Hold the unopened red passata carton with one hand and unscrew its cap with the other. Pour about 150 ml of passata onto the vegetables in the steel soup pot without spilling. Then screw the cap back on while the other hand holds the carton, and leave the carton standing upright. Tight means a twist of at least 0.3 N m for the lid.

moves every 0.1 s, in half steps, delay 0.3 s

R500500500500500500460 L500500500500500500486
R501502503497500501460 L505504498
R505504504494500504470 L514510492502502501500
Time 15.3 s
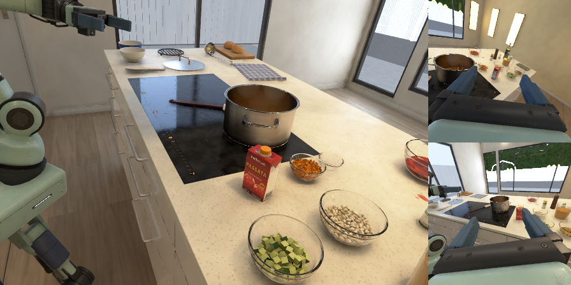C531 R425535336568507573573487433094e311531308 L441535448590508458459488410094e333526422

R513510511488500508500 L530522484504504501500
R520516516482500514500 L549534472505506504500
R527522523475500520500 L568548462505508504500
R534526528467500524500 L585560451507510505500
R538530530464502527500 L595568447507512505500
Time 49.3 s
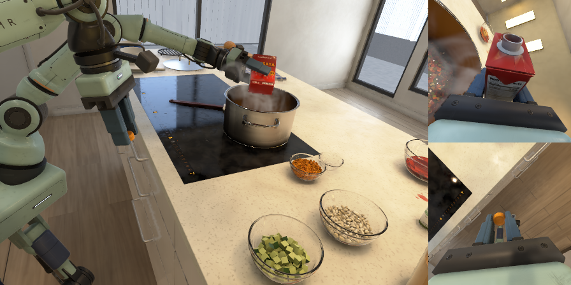C531 R468569361520598503486506401026e399539319 L549566457588520456494415448051e429540457

L502500522550500492500
L502500522550500492500
L503502527552500492500
L503498525548500493500
L502488518534500494500
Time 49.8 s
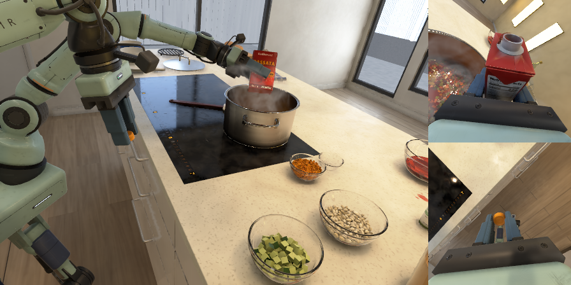C531 R468569361520598503486506401026e399539319 L550566461589530465490439422051e428538455

L500476511519500496500
L499468504
L499470502
L500478500
hold
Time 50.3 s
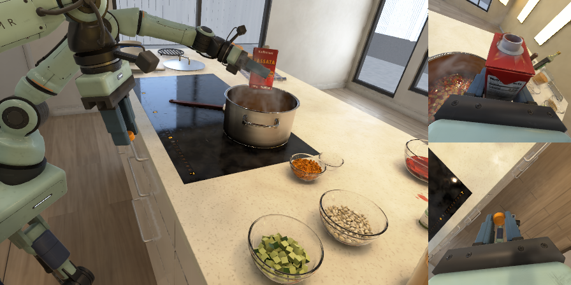C531 R468569361520598503486506401026e399539319 L550565465590535474488462408051e428537454

hold
hold
hold
hold
hold
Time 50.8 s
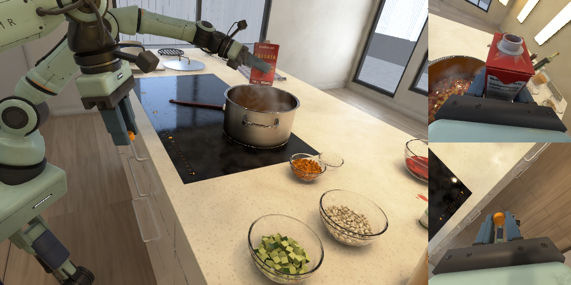C531 R468569361520598503486506401026e399539319 L550562465590535473488462408051e428537454

hold
hold
hold
hold
hold
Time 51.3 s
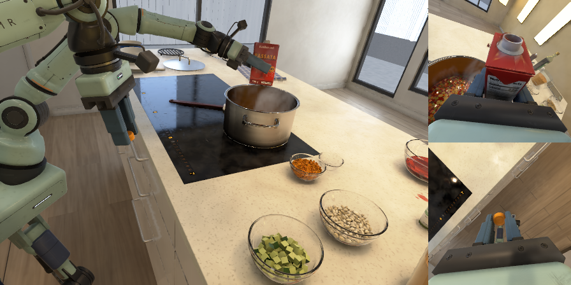C531 R468569361520598503486506401026e399539319 L550562465590535474488462408051e428537454

hold
hold
hold
hold
hold
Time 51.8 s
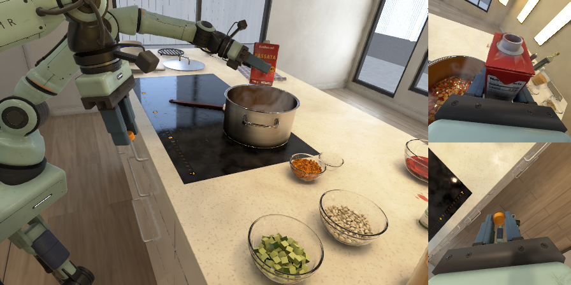C531 R468569361520598503486506401026e399539319 L550562465590535474488462408051e428537454

hold
hold
hold
hold
hold
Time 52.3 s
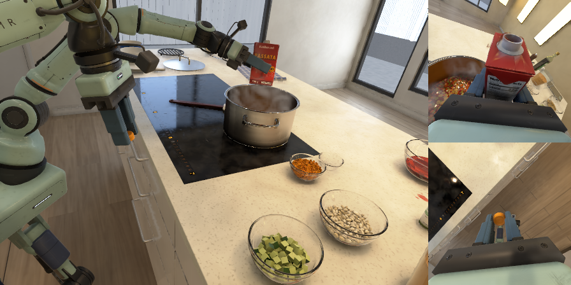C531 R468569361520598503486506401026e399539319 L550562465590535474488462408051e428537454

hold
hold
hold
hold
hold
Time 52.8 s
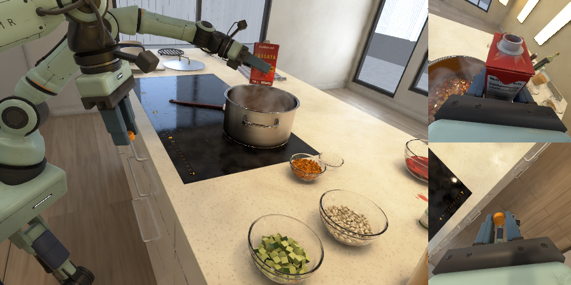C531 R468569361520598503486506401026e399539319 L550562465590535474488462408051e428537454

hold
hold
hold
hold
hold
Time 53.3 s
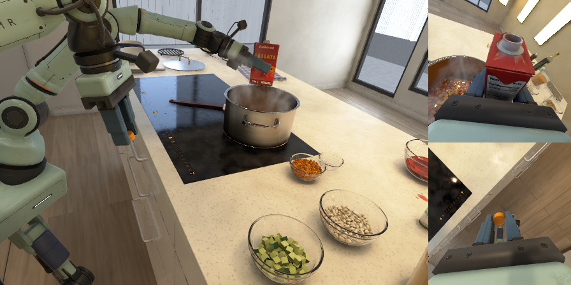C531 R468569361520598503486506401026e399539319 L550562465590535474488462408051e428537454

hold
hold
hold
hold
hold
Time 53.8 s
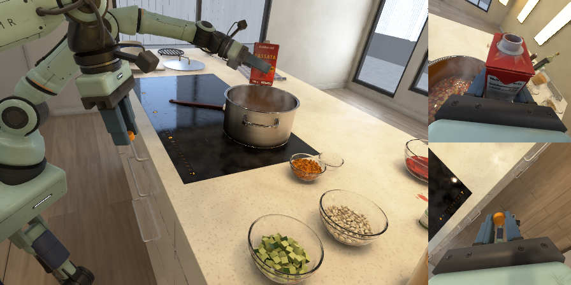C531 R468569361520598503486506401026e399539319 L550562465590535474488462408051e428537454

hold
hold
hold
hold
hold
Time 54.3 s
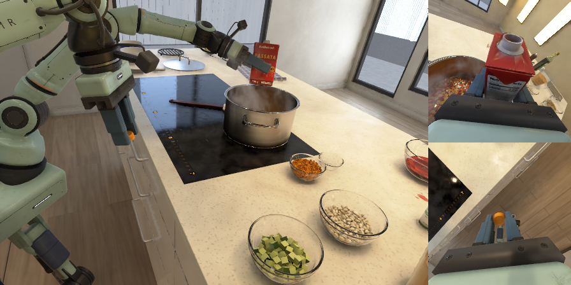C531 R468569361520598503486506401026e399539319 L550562465590535474488462408051e428537454

hold
hold
hold
hold
hold
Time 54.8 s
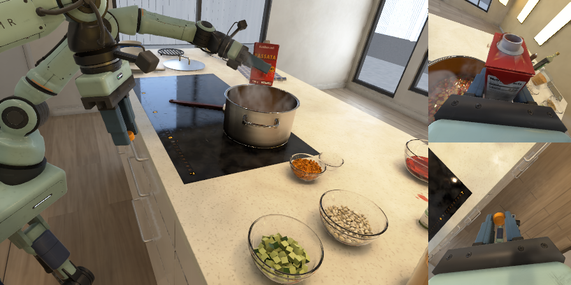C531 R468569361520598503486506401026e399539319 L550562465590535474488462408051e428537454

hold
hold
hold
hold
hold
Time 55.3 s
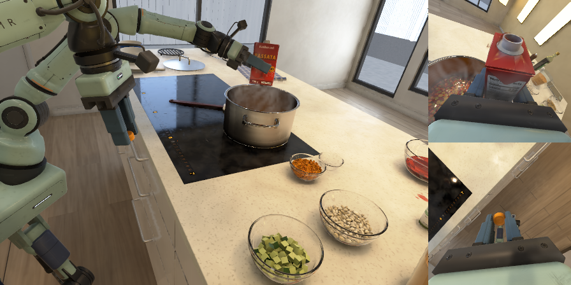C531 R468569361520598503486506401026e399539319 L550562465590535474488462408051e428537454

hold
hold
hold
hold
hold
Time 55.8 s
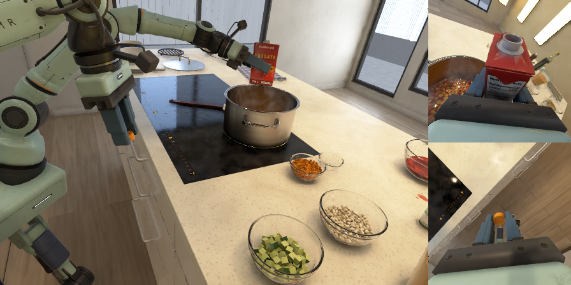C531 R468569361520598503486506401026e399539319 L550562465590535474488462408051e428537454

hold
hold
hold
hold
hold
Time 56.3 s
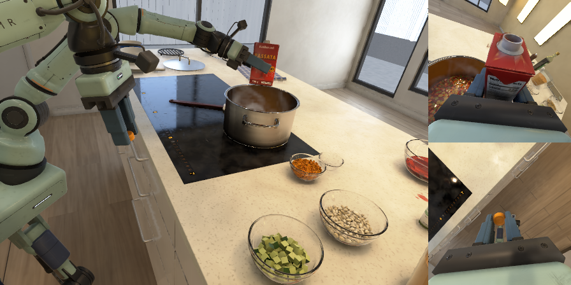C531 R468569361520598503486506401026e399539319 L550562465590535474488462408051e428537454

hold
hold
hold
hold
hold
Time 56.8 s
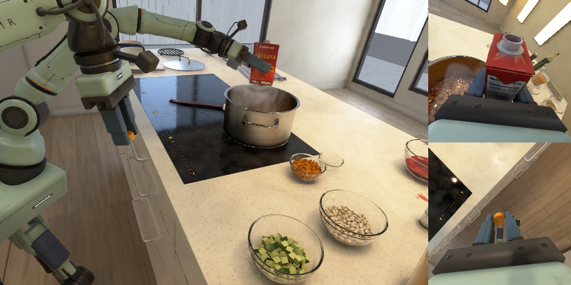C531 R468569361520598503486506401026e399539319 L550562465590535474488462408051e428537454

hold
hold
hold
hold
hold
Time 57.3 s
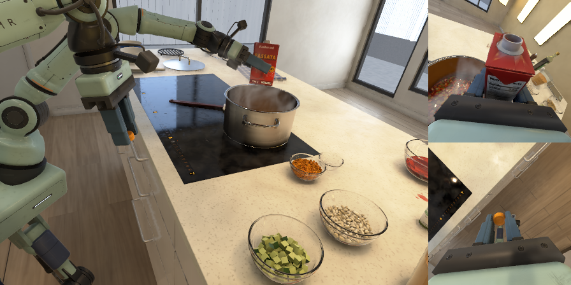C531 R468569361520598503486506401026e399539319 L550562465590535474488462408051e428537454

hold
hold
hold
hold
hold
